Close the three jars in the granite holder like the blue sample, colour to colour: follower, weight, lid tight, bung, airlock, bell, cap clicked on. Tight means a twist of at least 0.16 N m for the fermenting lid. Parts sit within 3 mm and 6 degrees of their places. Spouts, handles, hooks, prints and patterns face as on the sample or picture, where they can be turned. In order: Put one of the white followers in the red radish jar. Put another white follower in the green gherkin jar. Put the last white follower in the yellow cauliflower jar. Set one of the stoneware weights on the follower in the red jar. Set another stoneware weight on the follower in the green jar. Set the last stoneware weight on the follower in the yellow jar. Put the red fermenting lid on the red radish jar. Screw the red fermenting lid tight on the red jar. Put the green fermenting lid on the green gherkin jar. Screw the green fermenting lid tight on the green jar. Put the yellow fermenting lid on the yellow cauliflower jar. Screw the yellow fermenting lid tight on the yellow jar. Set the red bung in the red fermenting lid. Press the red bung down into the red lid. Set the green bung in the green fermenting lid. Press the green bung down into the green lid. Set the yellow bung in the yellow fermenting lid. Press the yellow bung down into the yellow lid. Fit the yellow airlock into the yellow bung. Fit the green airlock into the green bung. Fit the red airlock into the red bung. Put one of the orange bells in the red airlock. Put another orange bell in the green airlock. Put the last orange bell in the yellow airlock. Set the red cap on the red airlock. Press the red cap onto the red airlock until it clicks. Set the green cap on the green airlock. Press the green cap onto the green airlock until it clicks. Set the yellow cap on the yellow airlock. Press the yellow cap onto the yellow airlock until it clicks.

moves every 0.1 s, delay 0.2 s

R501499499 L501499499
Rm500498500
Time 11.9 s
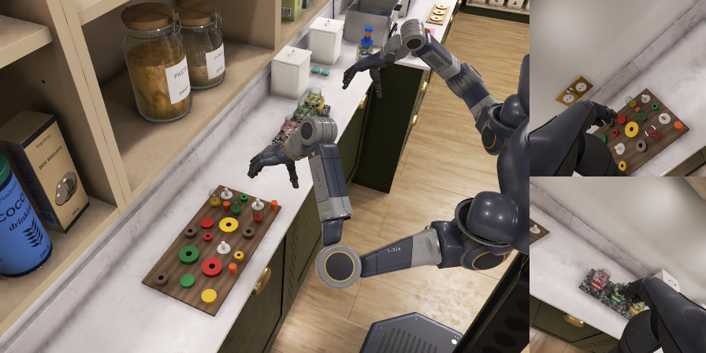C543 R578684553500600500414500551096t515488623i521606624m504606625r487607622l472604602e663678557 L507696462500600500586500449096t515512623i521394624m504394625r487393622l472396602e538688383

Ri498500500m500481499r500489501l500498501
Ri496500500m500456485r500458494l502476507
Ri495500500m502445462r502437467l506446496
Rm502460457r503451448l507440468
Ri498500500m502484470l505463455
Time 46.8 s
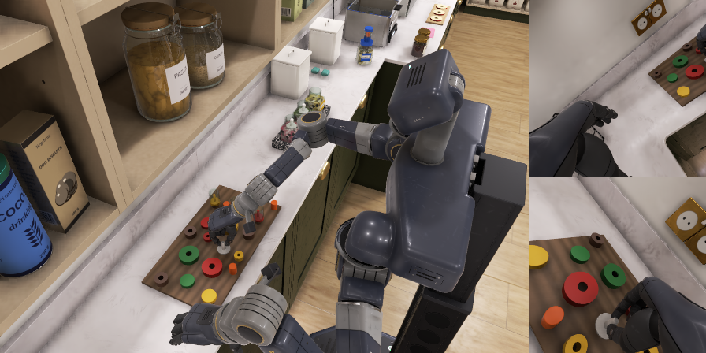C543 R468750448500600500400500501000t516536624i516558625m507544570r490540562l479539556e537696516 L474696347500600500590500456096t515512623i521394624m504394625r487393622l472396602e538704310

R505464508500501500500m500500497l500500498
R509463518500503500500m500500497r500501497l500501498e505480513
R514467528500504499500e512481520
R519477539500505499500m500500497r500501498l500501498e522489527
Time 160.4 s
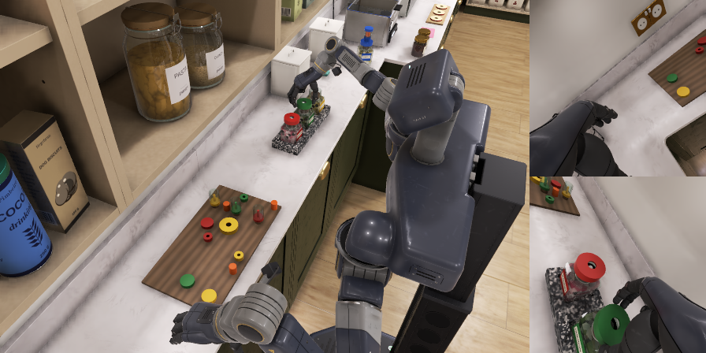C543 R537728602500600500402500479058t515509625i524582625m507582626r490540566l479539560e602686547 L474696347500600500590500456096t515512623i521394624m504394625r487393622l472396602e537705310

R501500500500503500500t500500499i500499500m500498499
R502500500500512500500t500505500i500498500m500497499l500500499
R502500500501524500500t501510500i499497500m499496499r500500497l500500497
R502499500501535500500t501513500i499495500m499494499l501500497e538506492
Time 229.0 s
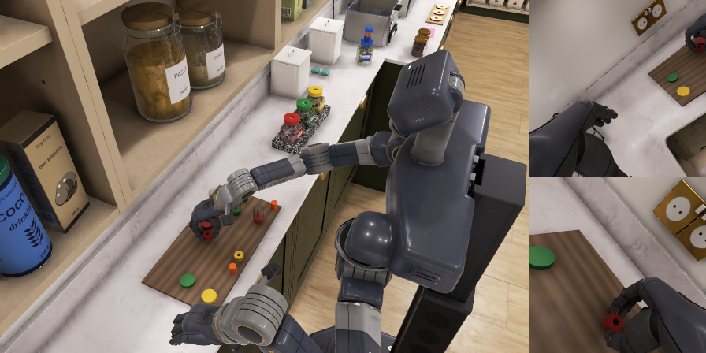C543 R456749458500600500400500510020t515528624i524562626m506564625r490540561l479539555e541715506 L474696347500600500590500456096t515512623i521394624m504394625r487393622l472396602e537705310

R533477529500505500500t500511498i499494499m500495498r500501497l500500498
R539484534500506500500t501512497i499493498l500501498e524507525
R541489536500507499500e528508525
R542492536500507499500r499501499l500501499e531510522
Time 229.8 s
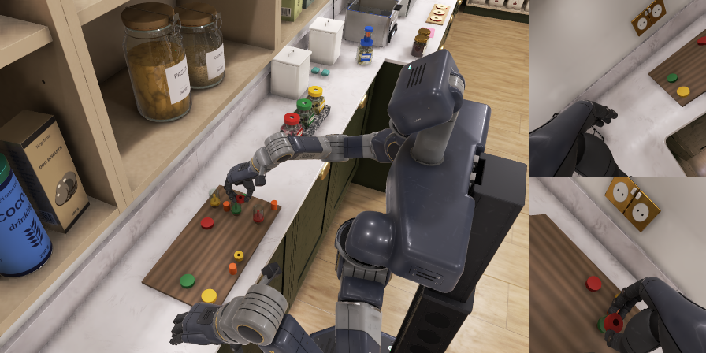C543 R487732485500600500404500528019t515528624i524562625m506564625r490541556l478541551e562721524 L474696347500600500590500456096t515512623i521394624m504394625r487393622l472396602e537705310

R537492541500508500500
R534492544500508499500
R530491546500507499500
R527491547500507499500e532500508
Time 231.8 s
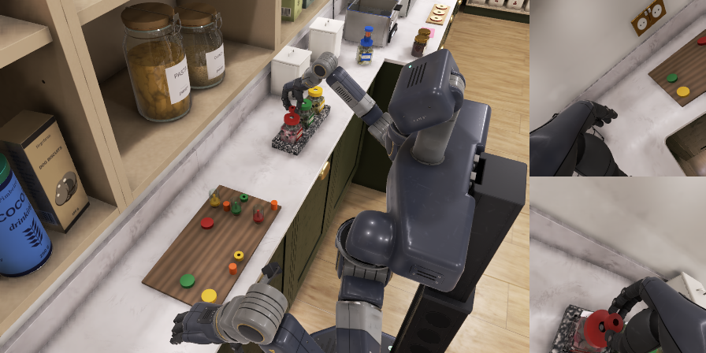C543 R524719579500600500429500570019t515528624i524562625m506564625r490543556l478541551e601714538 L474696347500600500590500456096t515512623i521394624m504394625r487393622l472396602e537705310

hold
hold
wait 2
R501500498
hold
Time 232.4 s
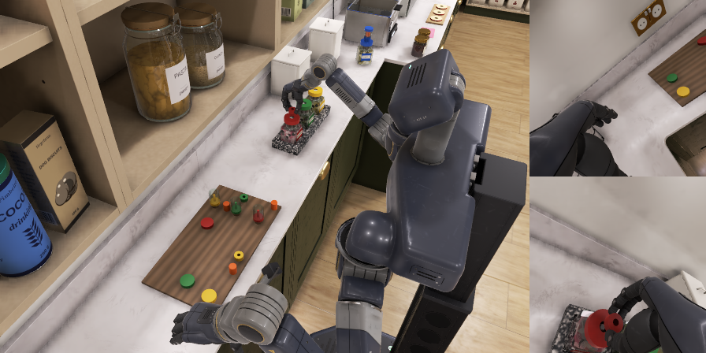C543 R524719579500600500429500570019t515528624i524562625m506564625r490543556l478541551e601714538 L474696347500600500590500456096t515512623i521394624m504394625r487393622l472396602e537705310

hold
R501499500
hold
R500501500502500498500
R500506500506500494500
R500509499508500492500
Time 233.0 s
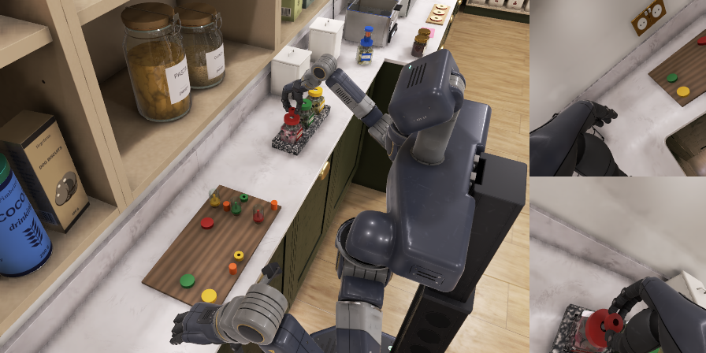C543 R524720579500600500429500570019t515528624i524562625m506564625r490543556l478541551e601715538 L474696347500600500590500456096t515512623i521394624m504394625r487393622l472396602e537705310

R499508498509500491500
R499505497507500493500
R500503498504500496500
hold
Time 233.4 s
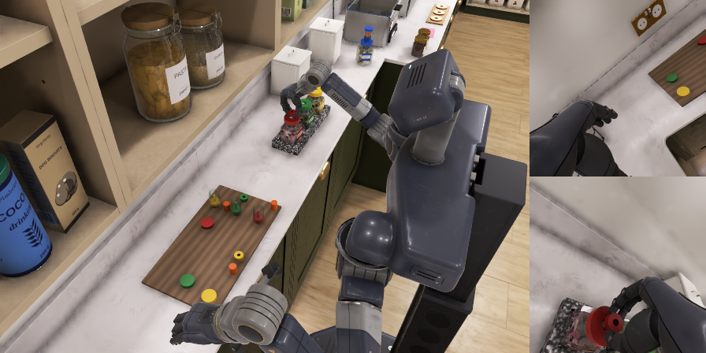C543 R524723579513598512429500570019t515528624i524562625m506564625r490543556l478541551e600714538 L474696347500600500590500456096t515512623i521394624m504394625r487393622l472396602e537705310

R500500498
R499500498
R499500498
R500500499497500503500
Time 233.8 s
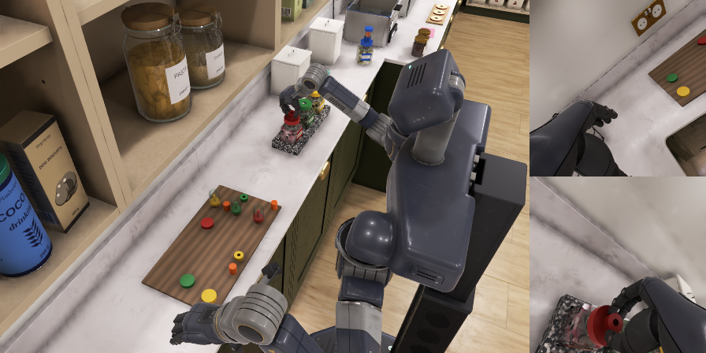C543 R523724578515598514429500570019t515528624i524562625m506564625r490543556l478541551e599714538 L474696347500600500590500456096t515512623i521394624m504394625r487393622l472396602e537705310

R502500501493500507500
R504500503491500509500e508505497
R505501503491500510500t502508498i498495498m500497499
R504501502493500507500
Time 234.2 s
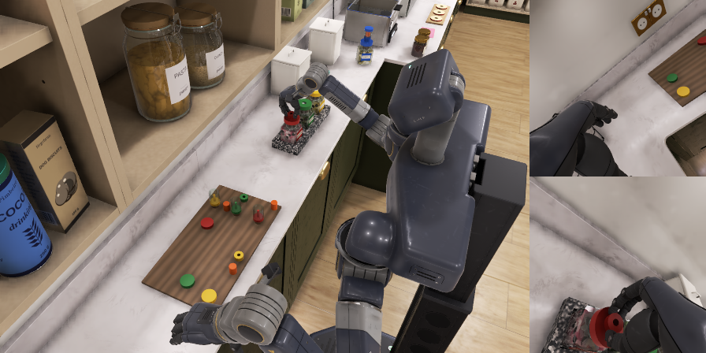C543 R523724578508599508429500570019t514528624i524562625m506564625r490543556l478541551e601716537 L474696347500600500590500456096t515512623i521394624m504394625r487393622l472396602e537705310

R502500501
R501500500499500501500
hold
hold
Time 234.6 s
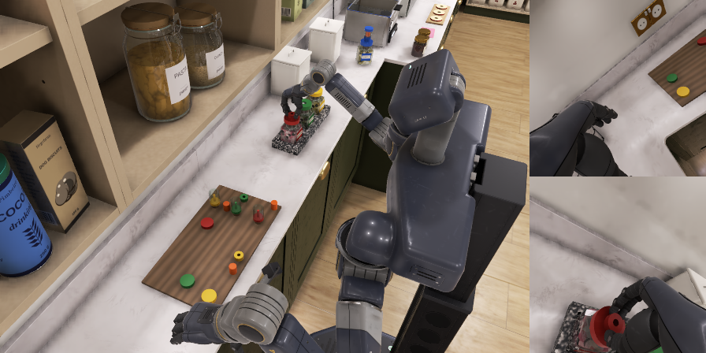C543 R524725579500600499429500570020t515528624i523562625m506564625r490543556l478541551e602717536 L474696347500600500590500456096t515512623i521394624m504394625r487393622l472396602e537705310

Rt500505499i500497499m500498499
Rt499500500i500499500m500499500
Rt500498500i500501500m500502500
R501498500t500497500i500503500m500503500
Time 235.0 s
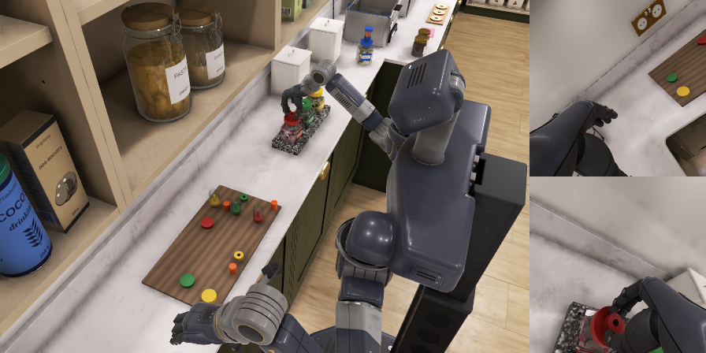C543 R524725579500600499429500570021t515527624i524562625m506564625r490543556l478541551e602717536 L474696347500600500590500456096t515512623i521394624m504394625r487393622l472396602e537705310

R501494500t501497500i500504500m500504500
R502490499501500500500t500496500i500507500m500505500r500499502l500499501
R502489499t500498500m500504500r500497503l501497503
R502490499t500506500i500495500m500496500r500498510l501498509
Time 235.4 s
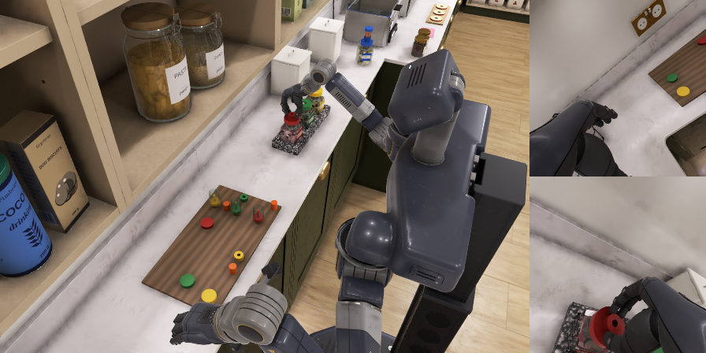C543 R524723579500600499429500570028t515524624i524566625m506568625r490543556l478541551e602716537 L474696347500600500590500456096t515512623i521394624m504394625r487393622l472396602e537705310

R501494500t500513500i500489500m500489500
R501497500t500513500i500489500m500488500
Rt501514496i499494498m500494498r500500501l500501500
Rt500501500i500498500m500498500l500501500
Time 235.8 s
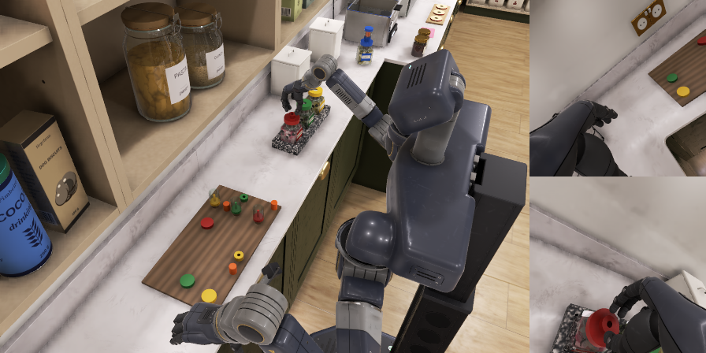C543 R524720579500600500429500570016t515531625i524561625m506562625r490540565l479539559e601715538 L474696347500600500590500456096t515512623i521394624m504394625r487393622l472396602e537705310

Rt501509497i499495498m500495498l500500499
Rt503524489i498486495m499486494r500500497l500500498
R501502500t500501500i500499500m500499500r500500501l500499500
R501504500t500502499i500498500m500499500r500500497l500500497
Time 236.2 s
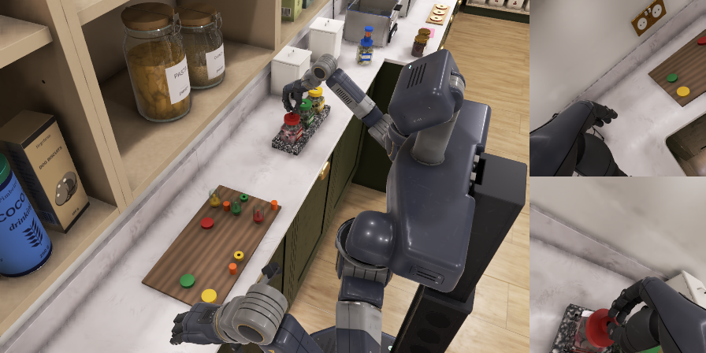C543 R524720579500600500429500570000t516545621i523553623m506553622r490540565l479539559e601715538 L474696347500600500590500456096t515512623i521394624m504394625r487393622l472396602e537705310

R501505500t499490504i500504502m501505503r500500502l500500501
R501507499t499493503i500503501m501504502
R501511499r500500502
R501516499t500496501
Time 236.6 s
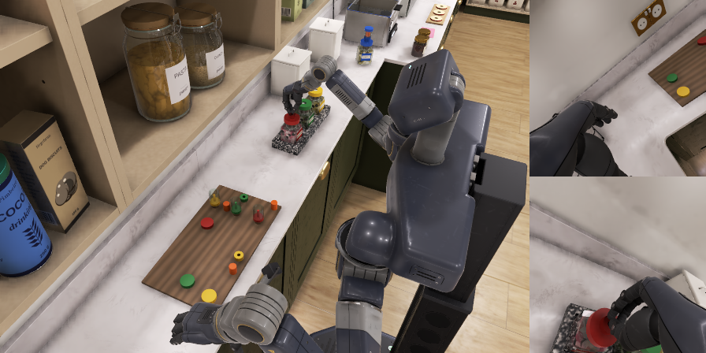C543 R524722579500600500429500570000t515540623i523555625m506555624r490540565l478539558e602716537 L474696347500600500590500456096t515512623i521394624m504394625r487393622l472396602e537705310

R501521500t500495501i501503501m500502501
R501524500t500494502
R501525501t500493502
R500525501t500492502i501503501
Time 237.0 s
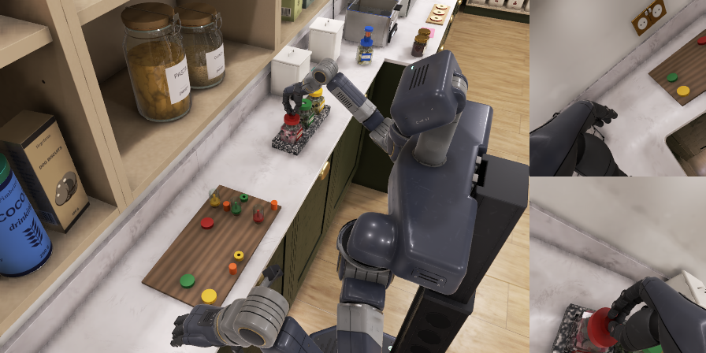C543 R524722578498600502429497570001t515540623i523556625m507557625r490540566l478539559e602718536 L474696346500600500590500456096t515512623i521394624m504394625r487393622l472396602e537705310

Rt500491503m499502501
Rt500493502m500501501
R500524501t500497501i500501500m499500500
R500519501m500500501
R500511501t500495502i500502501m500502501e502498501
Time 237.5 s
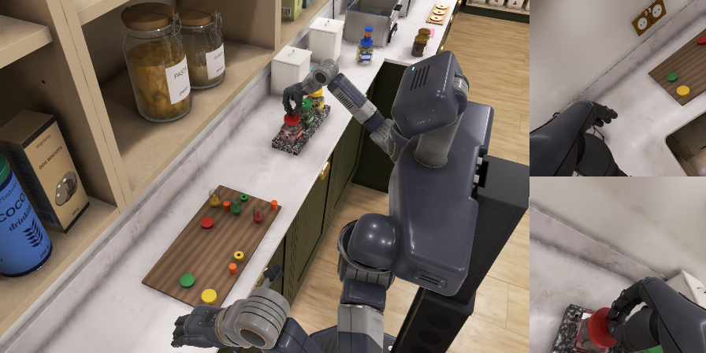C543 R524722578498600502429497570001t515540622i523556624m506557624r490540566l478539559e602718536 L474696346500600500590500456096t515512623i521394624m504394625r487393622l472396602e537705310

R500495500t500494502i501503501
R500481497t500489502i501508501m501508501
R498478483500498500500t500483501i500515500m500515500
R496486465500495500500t500485500i500514500m500515500
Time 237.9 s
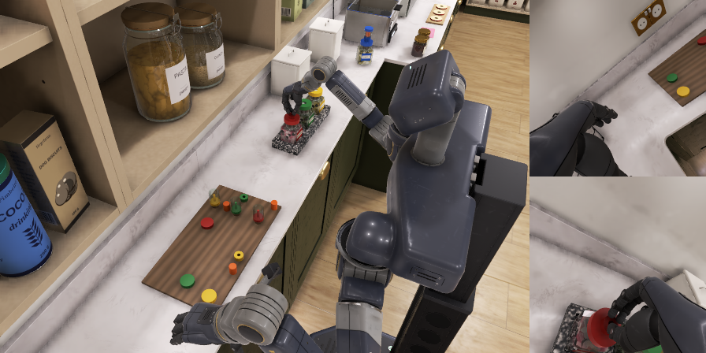C543 R524719578500600500429500570010t515534624i524560625m506560625r490540566l478539559e601714538 L473696348500600500590500456096t515512623i521394624m504394625r487393622l472396602e537705310

R494498454500494500500
R492508451500494500500e498512492
R491513452500494500500t500499500e498513492
R492513452500493500500e495514491
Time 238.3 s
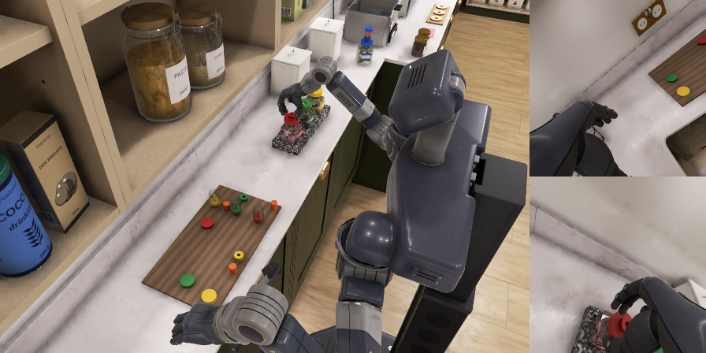C543 R521717560500600500423500564039t515520624i524574625m506574625r490540566l478539559e600717536 L474696347500600500590500456096t515512623i521394624m504394625r487393622l472396602e537705310

R492513451499493500500e492514491
R492512450499493500500e491512491
R491512450500493500500e489510492
R489513452500493500500e487509492
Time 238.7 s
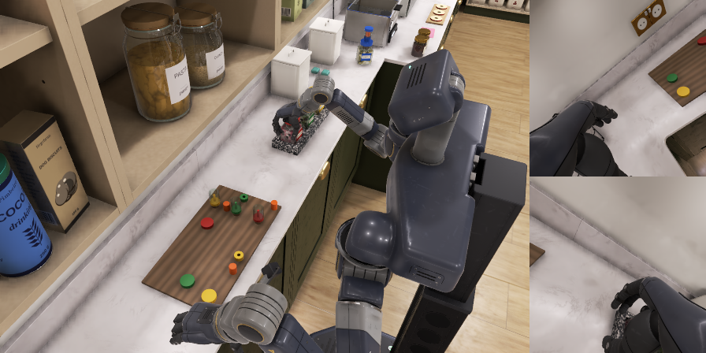C543 R516724535500600500416500555040t515519624i524574625m506575625r490540566l478539559e597723532 L474696347500600500590500456096t515512623i521394624m504394625r487393622l472396602e537705310

R486515454499493500500e483508492
R482516456499493500500e480507492
R476517459500492500500e477504493
R470517464500491500500
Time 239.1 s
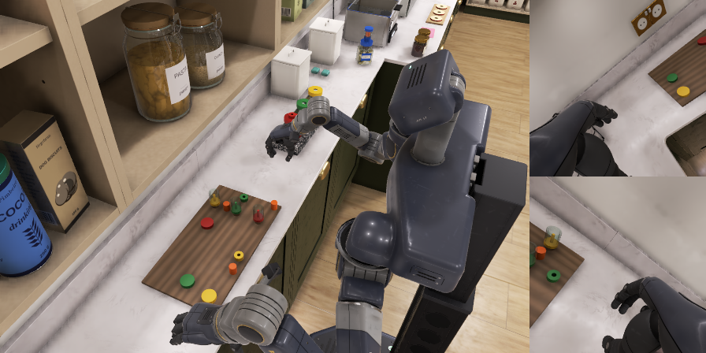C543 R510730517500600500412500547039t515519624i524574625m506575625r490540566l478539559e590727529 L474696347500600500590500456096t515512623i521394624m504394625r487393622l472396602e537705310

R465518470500491500500
R462519475500491501500
R462517482500492501500
R466515488500493501500
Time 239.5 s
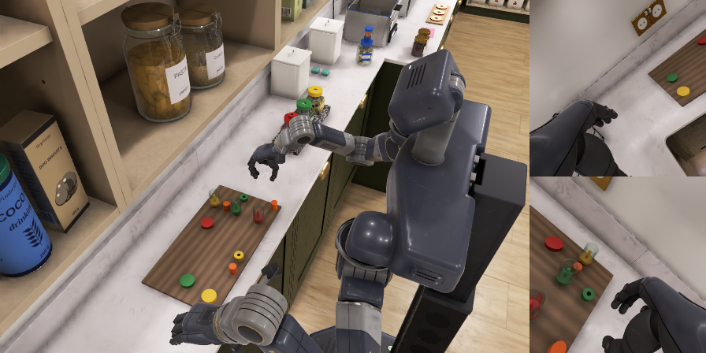C543 R494738503500600500406500534039t515519624i524574625m506575625r490540566l478539559e578727526 L474696347500600500590500456096t515512623i521394624m504394625r487393622l472396602e537705310

R475510494500495501500e486494499
R485505498499497501500
R494501500
R500500501
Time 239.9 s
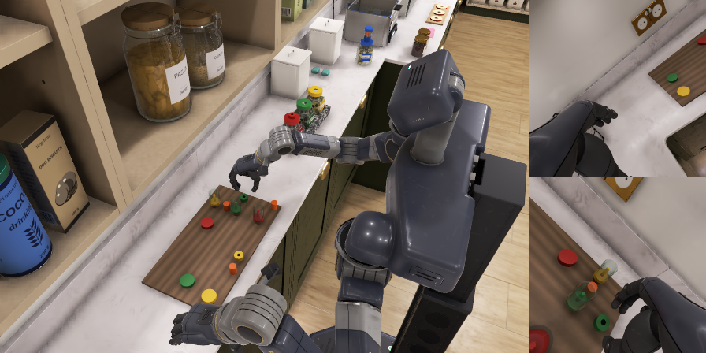C543 R482743499500600500404500526039t515519624i524574625m506575625r490540566l478539559e571725525 L473696347500600500590500456096t515512623i521394624m504394625r487393622l472396602e537705310

hold
hold
hold
hold
hold
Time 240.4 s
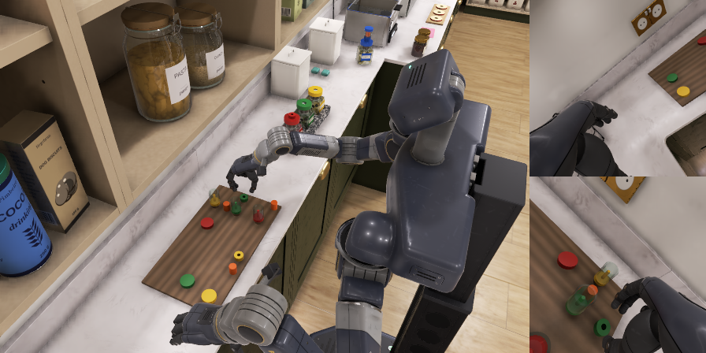C543 R481743499500600500404500526039t515519624i524574625m506575625r490540566l478539559e571725525 L474696347500600500590500456096t515512623i521394624m504394625r487393622l472396602e537705310

R502500502
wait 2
R501499500
hold
R501502500
R501507500
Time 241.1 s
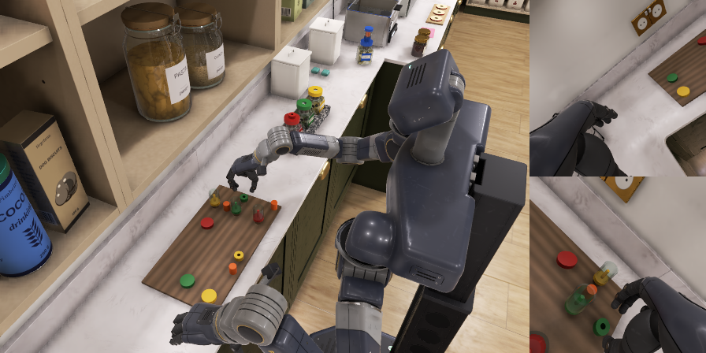C543 R481743499500600500404500526039t515519624i524574625m506575625r490540566l478539559e571725525 L474696347500600500590500456096t515512623i521394624m504394625r487393622l472396602e537705310

R501513500
R501519500
R502520500
R501514501
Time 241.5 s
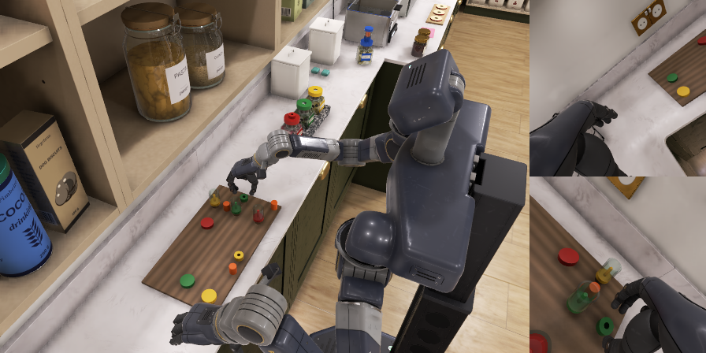C543 R481749499500600500404500526039t515519624i524574625m506575625r490540566l478539559e573728523 L474696347500600500590500456096t515512623i521394624m504394625r487393622l472396602e537705310

R501508500t500505500i500496500m500495500
hold
Rt500505500i500496500m500495500
Rt500504500i500496500m500495500
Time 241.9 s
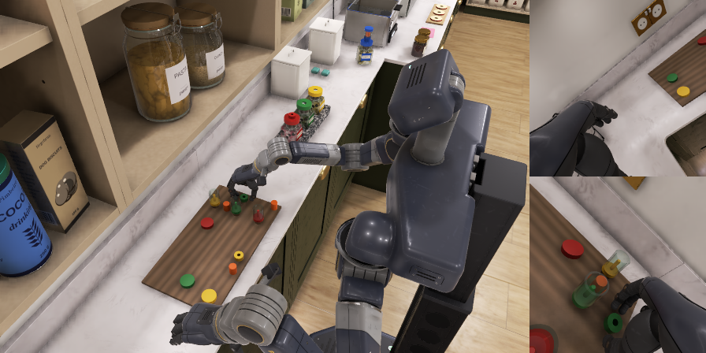C543 R481753499500600500404500526033t515523624i524571625m506571625r490540566l478539559e575730522 L474696347500600500590500456096t515512623i521394624m504394625r487393622l472396602e537705310

Rt500504500i500496500m500495500
Rt500504500i500496500m500495500
Rt500504500i500496500m500495500
Rt500499500i500496500m500499500
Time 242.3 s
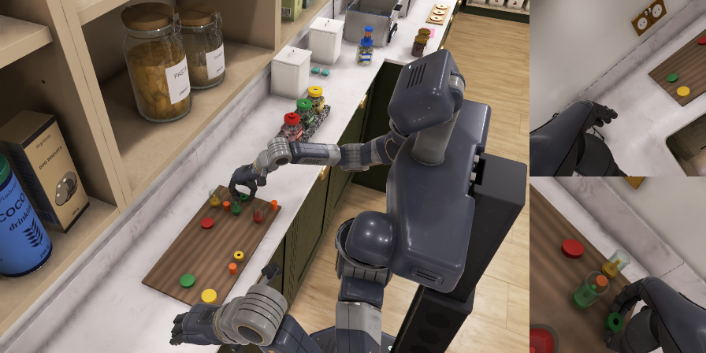C543 R481753499500600500404500526023t515527625i524566625m506565626r490540566l478539559e575730522 L474696347500600500590500456096t515512623i521394624m504394625r487393622l472396602e537705310

Ri500495500
Rt500505499i500499500m500497499
Rt501511497i499499499m500495498r500500498l501500499
R501496501t501509499i499501500m500497499r500500497l501500497
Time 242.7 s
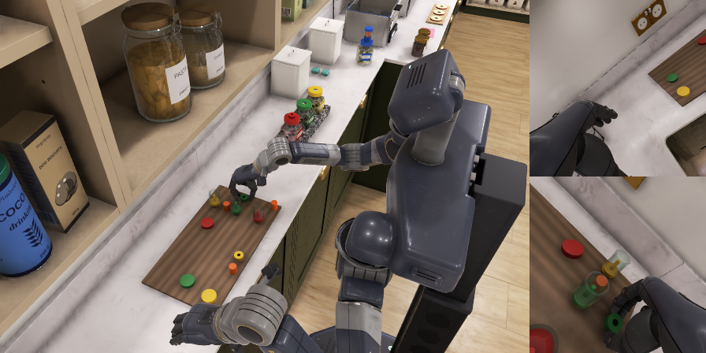C543 R481753499500600500404500526022t515526625i524563626m506564626r490540566l478539559e575730522 L474696347500600500590500456096t515512623i521394624m504394625r487393622l472396602e537705310

R501490501t501508498i499498499m500496498r500500497
R505481501501501500500i500496499m500495498r500500497l500500497e494491507
R511471503500502500500t500508498r500500497e495488510
R523469508500503500500r500500497l500501498
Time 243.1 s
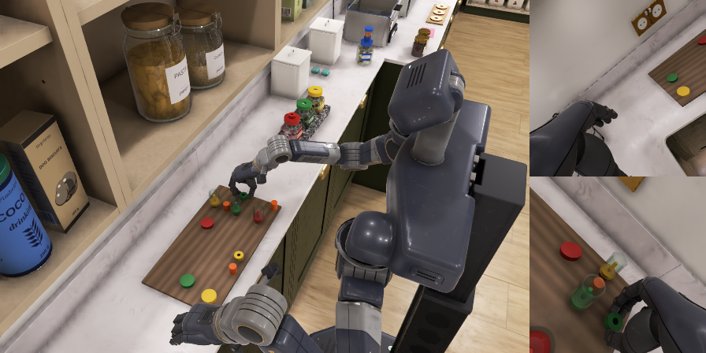C543 R482749500500600500404500527021t516528624i524565625m506564625r490540562l479539556e574728523 L474696347500600500590500456096t515512623i521394624m504394625r487393622l472396602e537705310

R537474513500505500500t500509498i499496499r500500497l501501498
R545479517500507499500m500494498l501501498
R547481520500508499500t500511498i499495499r500501498l500501498
R544483525500508500500t500512497e530502505
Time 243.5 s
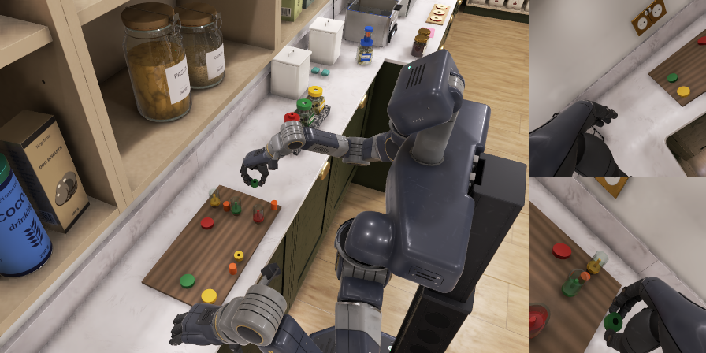C543 R496737505500600500406500534021t515528624i524564625m506564625r491540559l479540553e580727526 L474696347500600500590500456096t515512623i521394624m504394625r487393622l472396602e537705310

R539485531500508500500r499501498l500501499e531500505
R533485538500507499500i499495498m499493498l500501499e528498505
R526486544499506499500e524496505
R520488548499506499500t501511497r500502499e521494506
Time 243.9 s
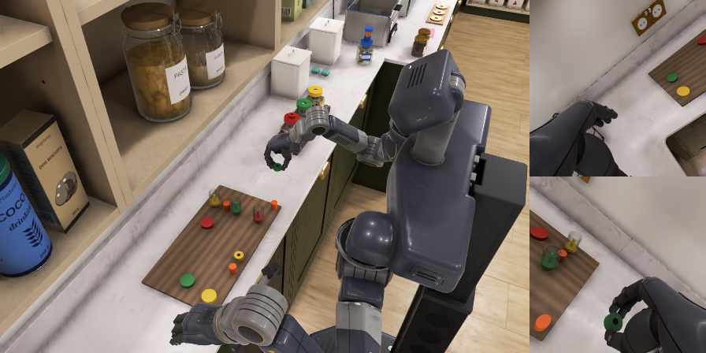C543 R514729520500600500411500546020t515529624i524564625m506564626r490541557l478542551e594728528 L474696347500600500590500456096t515512623i521394624m504394625r487393622l472396602e537705310

R516489550500506500500e517492507
R515489550501505500500e515491507
R514489550501505500500e512490507
R514489550500505500500e510489508
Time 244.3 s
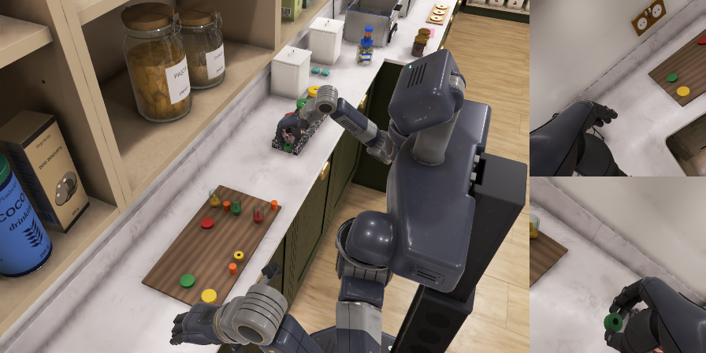C543 R521725540500600500415500552020t515529624i524564625m506563626r490543556l478542551e602725531 L474696347500600500590500456096t515512623i521394624m504394625r487393622l472396602e537705310

R514490550500505500500e508488508
R514490550501506500500e507486509
R514489550501506500500
R514489549500505500500
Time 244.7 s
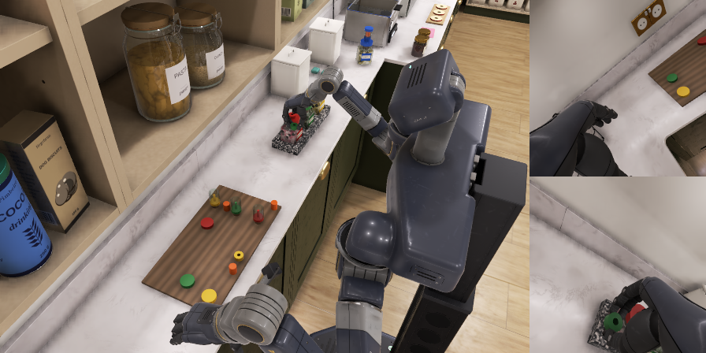C543 R526720563500600500419500559020t515529624i524564625m506563626r490543556l478542551e606719535 L474696347500600500590500456096t515512623i521394624m504394625r487393622l472396602e537705310

R514489549500505500500
R514489549501505500500
R514489549501505501500e500480510
R513495546501505500500e500481509
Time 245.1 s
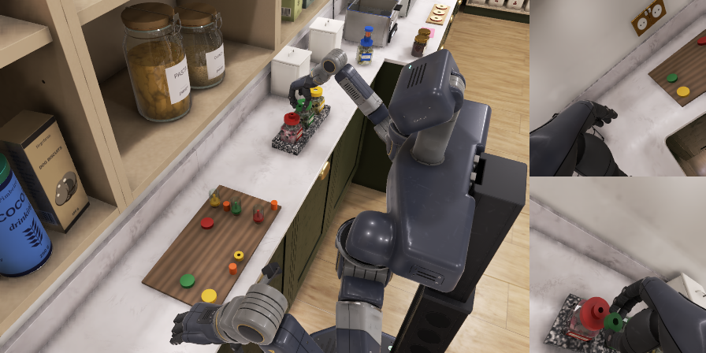C543 R532715585501600500424501565020t515529624i524564625m506563626r490543556l478542551e606711539 L474696347500600500590500456096t515512623i521394624m504394625r487393622l472396602e537705310

R512504540501505500500
R508510527
R503513512
R501511502501501500500
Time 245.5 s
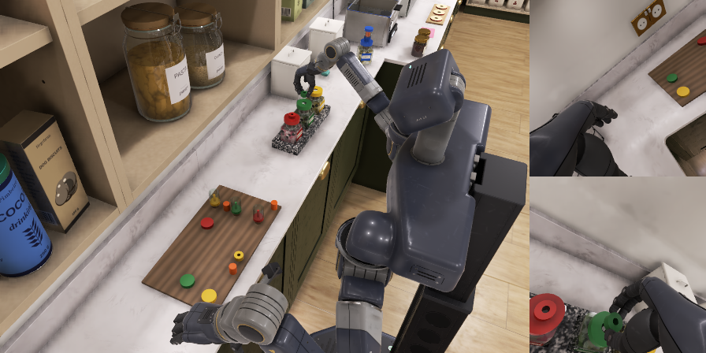C543 R537716602500600500428500570020t515529624i524564625m506563626r490543556l478542551e605706542 L474696347500600500590500456096t515512623i521394624m504394625r487393622l472396602e537705310

hold
R501500498
hold
hold
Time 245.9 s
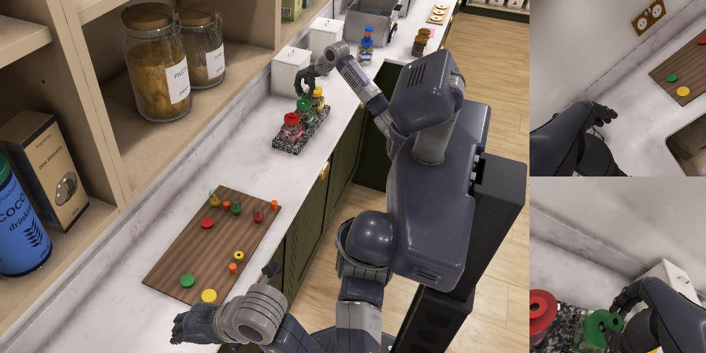C543 R537719603500600500429500570020t515529624i524564625m506563626r490543556l478542551e605708541 L474696347500600500590500456096t515512623i521394624m504394625r487393622l472396602e537705310

Rt499511497m500494497
hold
R500499498
hold
hold
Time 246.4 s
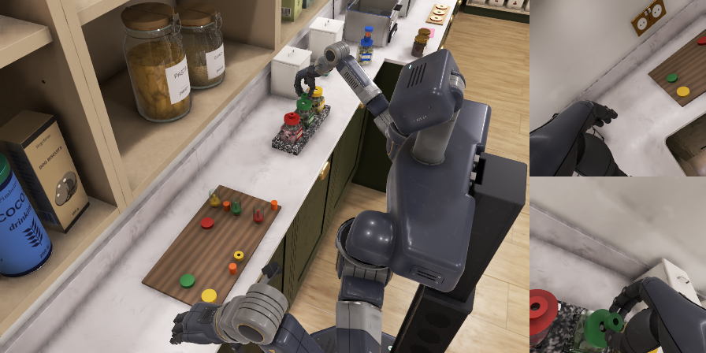C543 R537719603500600500429500570020t514528624i524564625m506564625r490543556l478542551e605708541 L474696347500600500590500456096t515512623i521394624m504394625r487393622l472396602e537705310

hold
R502505498506500501500
R503510497511499501500
R502509497512499497500
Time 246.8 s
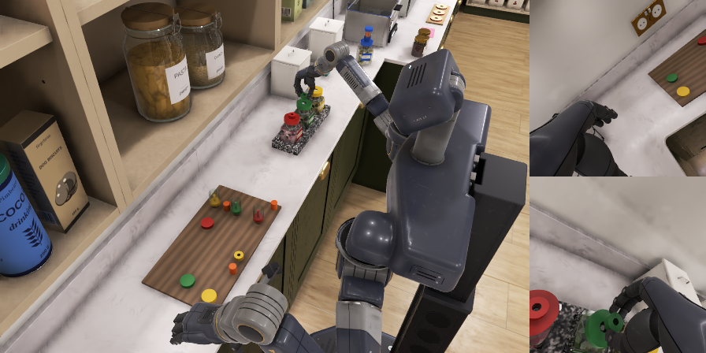C543 R537720603500600504429497570020t514529624i524564625m506564625r490543556l478542551e606710540 L474696347500600500590500456096t515512623i521394624m504394625r487393622l472396602e537705310

R499505497510500494500
R499503497506500495500
R500502498
R500501499
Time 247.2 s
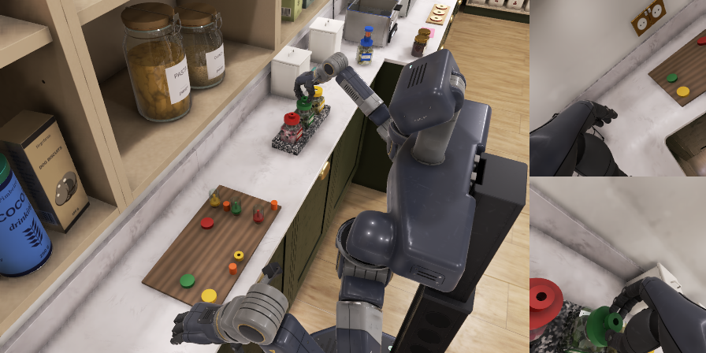C543 R537723602506598518428491569020t514529624i524564625m506564625r490543556l478542551e608714537 L474696347500600500590500456096t515512623i521394624m504394625r487393622l472396602e537705310

R500500498
R499500498
R500500498499500501500t501511497
R501500500496500504500
